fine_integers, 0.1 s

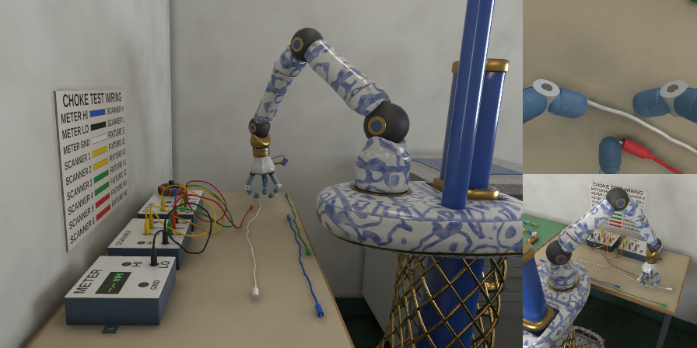R 352 -352 833, -10 -2 -100, 14 99 -4, 38, tips 0 -27 133, 24 13 133, -23 14 132. Base. Camera 413 1010 1210, -3 -98 -21, -100 3 3
35187,-35197,83337,-2119,-30398,452,3798,0,-2693,13253,2367,1331,13296,-2321,1355,13240,0,0,0

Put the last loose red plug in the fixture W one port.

36903,-33079,83909,-2148,-30822,245,3791,0,-2700,13252,2363,1322,13304,-2307,1357,13247,9,-7,0
